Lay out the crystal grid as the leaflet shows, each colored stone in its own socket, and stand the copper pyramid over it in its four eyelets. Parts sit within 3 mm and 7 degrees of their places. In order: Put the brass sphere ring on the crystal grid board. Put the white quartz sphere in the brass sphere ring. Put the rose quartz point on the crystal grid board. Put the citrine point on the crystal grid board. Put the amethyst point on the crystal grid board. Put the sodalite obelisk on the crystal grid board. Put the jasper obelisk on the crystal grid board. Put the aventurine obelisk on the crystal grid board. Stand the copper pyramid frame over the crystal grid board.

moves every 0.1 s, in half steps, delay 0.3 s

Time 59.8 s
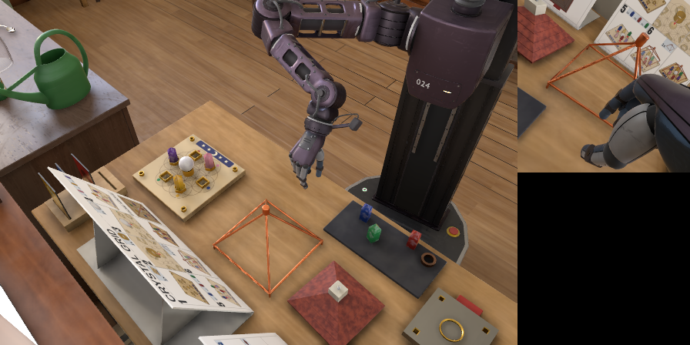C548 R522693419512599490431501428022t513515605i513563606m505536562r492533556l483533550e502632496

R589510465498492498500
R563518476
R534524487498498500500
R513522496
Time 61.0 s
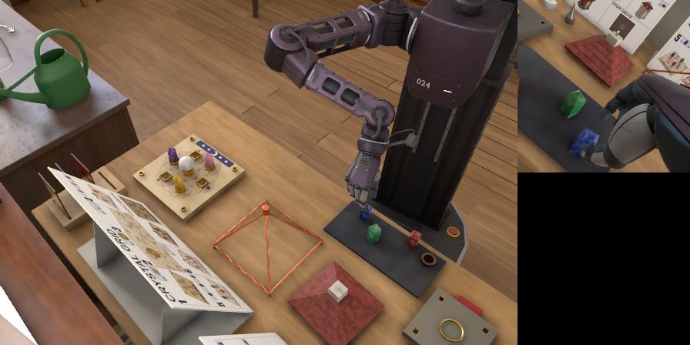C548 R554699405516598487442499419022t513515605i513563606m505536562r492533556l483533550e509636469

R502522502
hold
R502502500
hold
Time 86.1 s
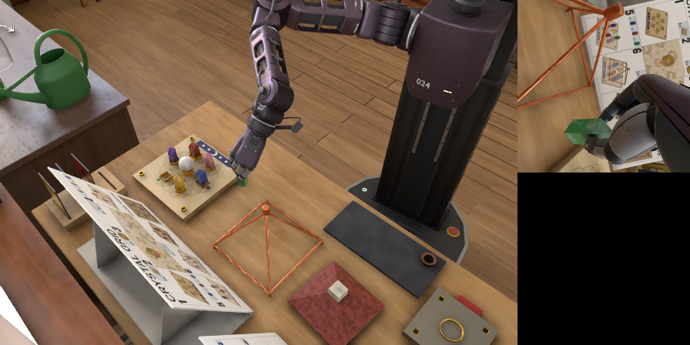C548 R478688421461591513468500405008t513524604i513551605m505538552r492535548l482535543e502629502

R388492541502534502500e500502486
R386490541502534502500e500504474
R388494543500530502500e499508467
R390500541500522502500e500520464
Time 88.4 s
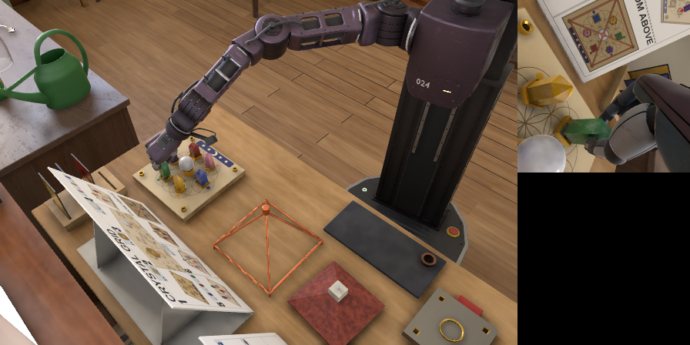C548 R428700441471591529431501428008t513524604i513551605m505538552r492535548l482535543e502642491

R504508501
hold
hold
hold
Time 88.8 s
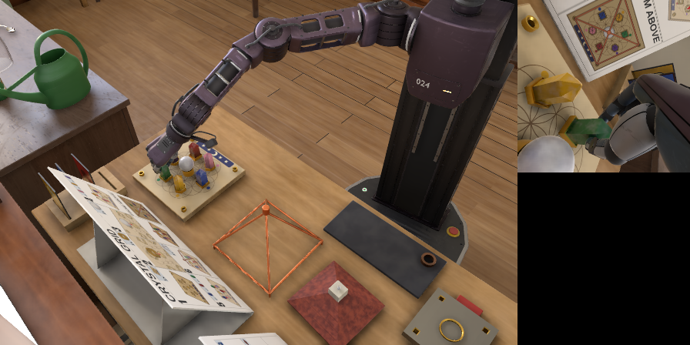C548 R427703441471591529431501427008t513524604i513551605m505538552r491536547l482535543e502643491

Rt501509498i502491498
R502498500t500501500i500499500
Rt500498500i500502500
R502498500t500496500i499503500
Rt500493500i500509500m500500501r500499501l500499501
Rt500492500i500509500m500497503l500500502
Rt500497500m500499505r500498505l500499503
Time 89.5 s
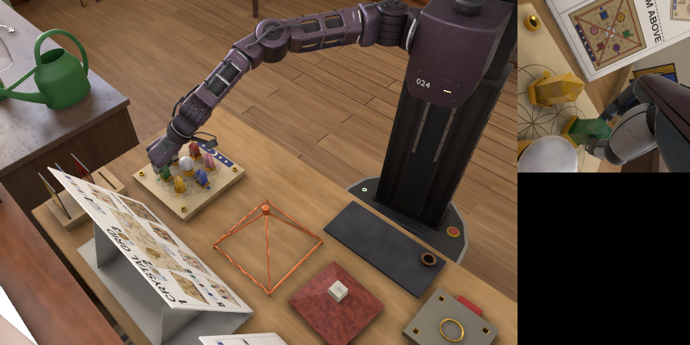C548 R428704441471591529431501427010t513522604i513553606m505538552r491536547l482535543e502644490

Rm500500505r500499504l501498505
Rm500500505l501499503
R504496501m500500505r500500502l500500502
Rm500500504l500500501
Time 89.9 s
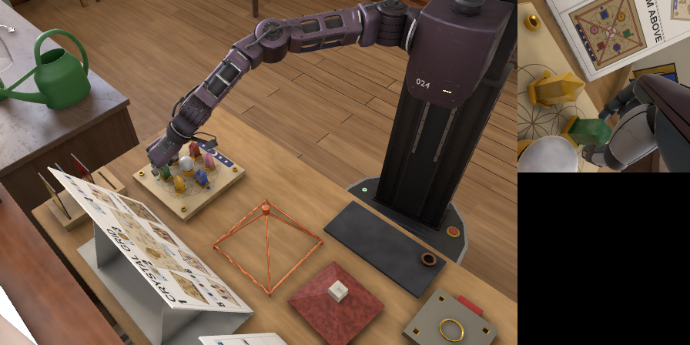C548 R427704441471591529431501427020t512516604i513561606m505536554r491535548l481535544e502644490

Rr500500502
hold
Ri500499500r500500502l501500501
hold
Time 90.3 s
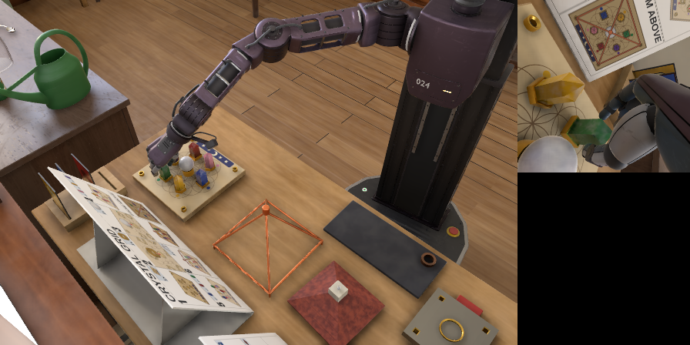C548 R428703441471591529431501427020t513517604i513562606m505537561r491534553l481534548e502643491

R504488501t500502500i500497499r500500502l501499501
R504470501t501507499i501492498m500500499r501500500
R518450491498500500500t500501500i500497500m500500501r500500501
R541436470496500497500t500506499i500494499m500500499r500500499l500500499
R566434452495498493500t499498501i499503501m500500501r500500501l500500501e502452511
R583444438491496491500t500504500i500497500m500500499r500500499l500501500e503456505
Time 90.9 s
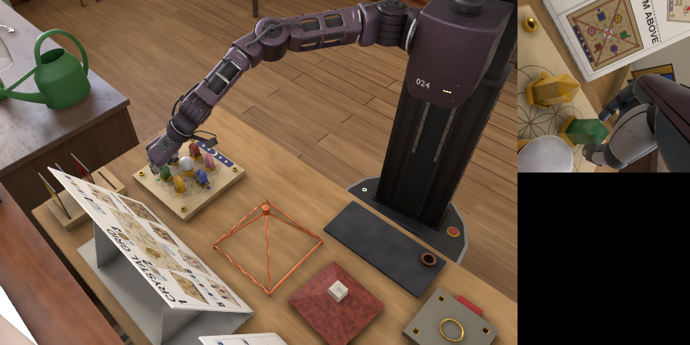C548 R428702441471591529431501427019t513517604i513560605m505537562r491534555l482533550e501642491

R592458434488494486500t500498501i500503501m500500501r500500501l500500501e503464496
R594466432488494486500
R594468432488494484500
R594468430488496484500
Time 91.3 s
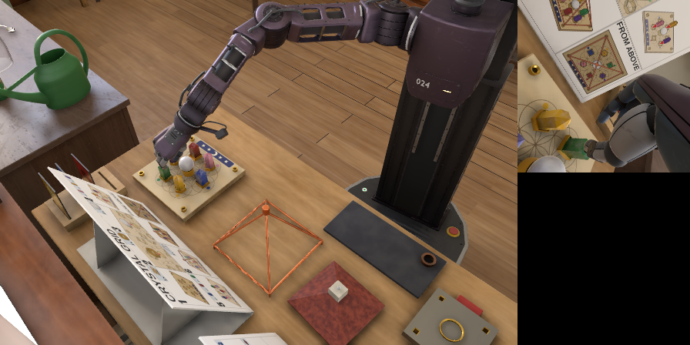C548 R438690432474593525432501426014t513521604i513557605m505537562r492534555l482533550e502634494

R594468430486496484500
R594468430486494486500e508480475
R594468432486494486500e511478471
R594468430488494486500
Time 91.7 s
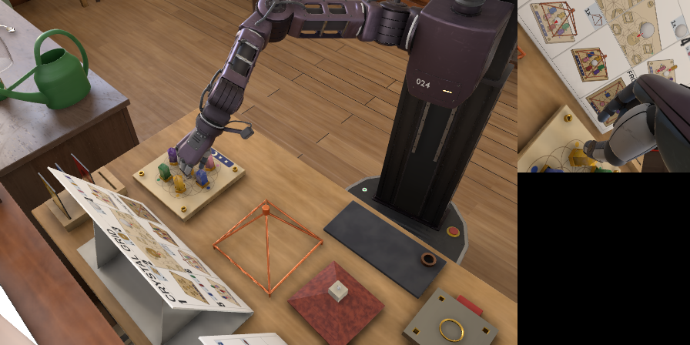C548 R454685421481597518435501424015t513520605i513558605m505537562r492534556l482533550e503630492

R592468430488494486500
R592470432488494486500
R587474437490496488500
R578480444493498491500e519486458
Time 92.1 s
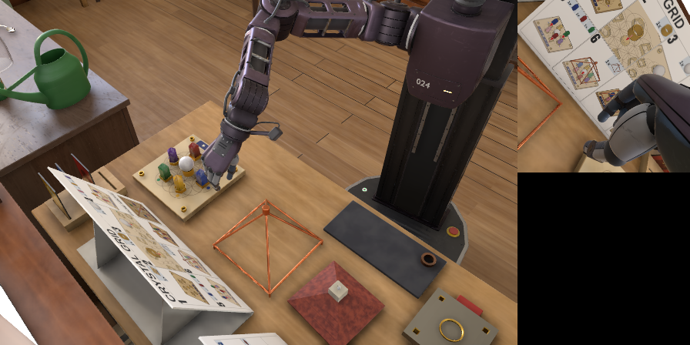C548 R474678405491599507438500422015t513520605i513559605m505537562r492534556l482533550e505626486

R560492457495498495500e516488466
R534506475
R516514490
hold
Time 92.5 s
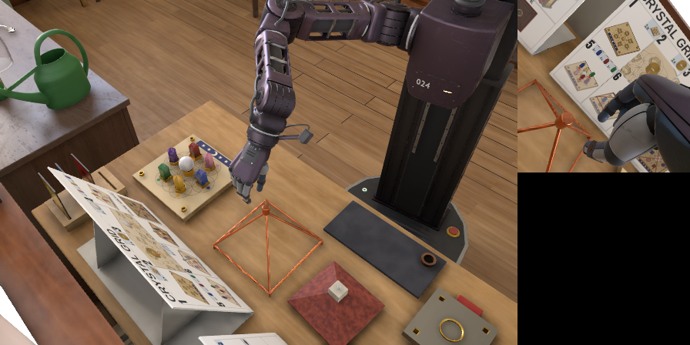C548 R491673392499600501440500420015t513520605i513559605m505537562r492534556l482533550e508624478

hold
hold
R502512500502500500500
R502524500
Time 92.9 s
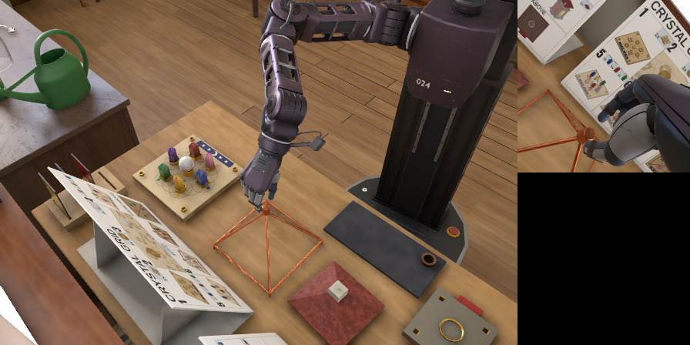C548 R495675388500600499440500420015t513520605i513559605m505537562r492534556l482533550e509624475

R502532500
R504526501500498500500
R504516501
hold
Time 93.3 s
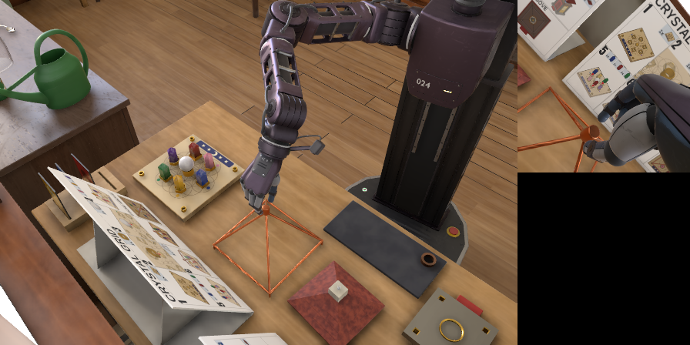C548 R495678388500600500440500420015t513520605i513559605m505537562r492534556l482533550e509625475

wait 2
Rt500506500i500495500
hold
Rt500506500i500494500
Rt500505500i500494500
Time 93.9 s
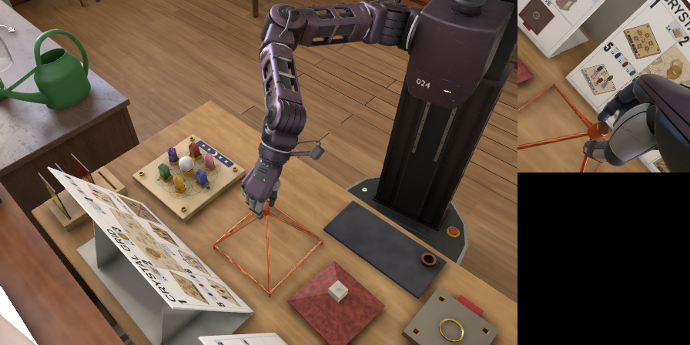C548 R495681388500600500441500419015t513520605i513559605m505537562r492534556l482533550e508627474

Rt500505500i500494500
Rt500502500i500498500
Rt500505498i501494498m500500499r500500499l500500499
Rt501509496i502490496m500500497r500500497l501500498
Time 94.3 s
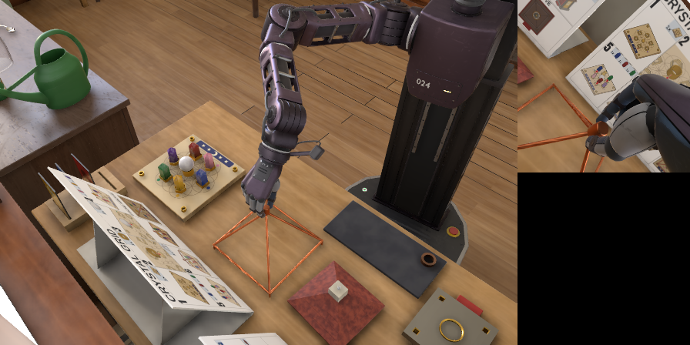C548 R495681388500600500441500419007t513526605i513553606m505537562r492534556l482533550e508627474

Rt501512495i502487495
Rt501512496m500500497l501500498
Rm500500497r500500498l501500498
Rr500500498
Rm500500497r500500498l500500498
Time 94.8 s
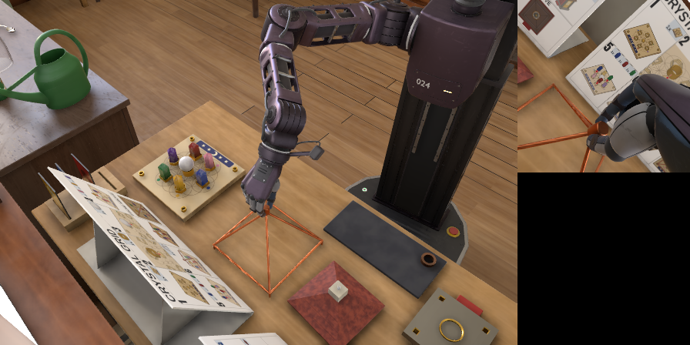C548 R495681388500600500441500419004t513527604i513551605m506537559r492534553l483533548e508627474

hold
Rm500500497r500500498l500500498
Rl501499500
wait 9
R502494500
R502490500
R502480502
R499472504
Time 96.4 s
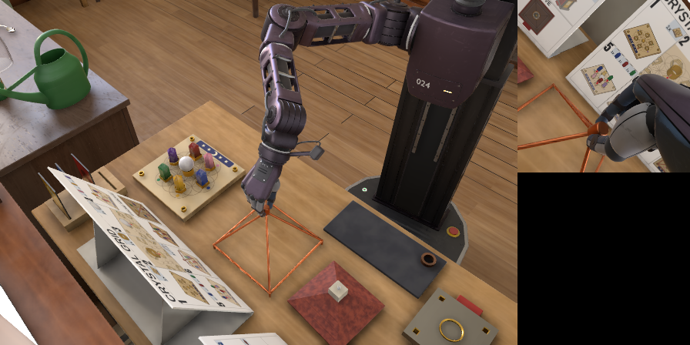C548 R495681388500600500441500419004t513527604i513551605m506537554r492534550l483532546e508627474

R496462510
R492452515
R484444522
R475440528
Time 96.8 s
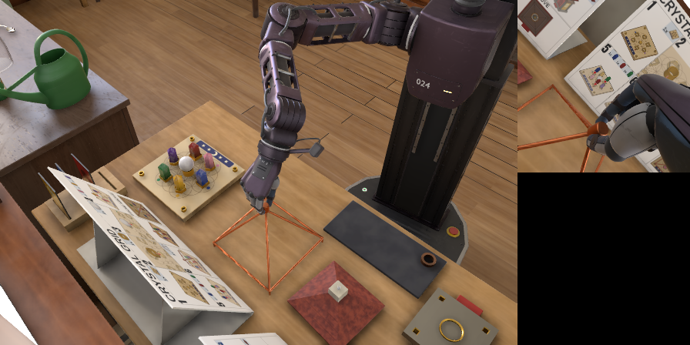C548 R495679388500600500441500419004t513527604i513551605m506537554r492534550l483532546e508626475

R465438539e494476538
R458440550e493478545
R448444561e490486553
R440450569e489492557
